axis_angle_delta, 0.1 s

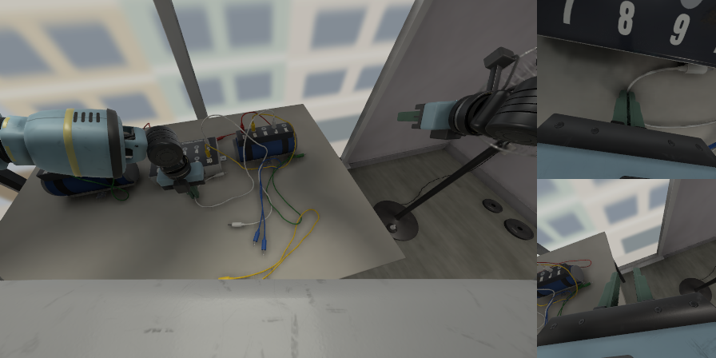R 563 -344 1042, 81 7 -59, 8 -100 1, 25. L 482 237 812, 0 0 -100, 19 -98 0, 2. Base. Head 0 54. Camera 185 0 1304, 59 0 -81, 0 -100 0

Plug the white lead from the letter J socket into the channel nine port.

right position: 0.1 0.0 0.0
left position: -0.2 0.0 0.9; gripper: 0.0
base: 0.0 0.0 0.0
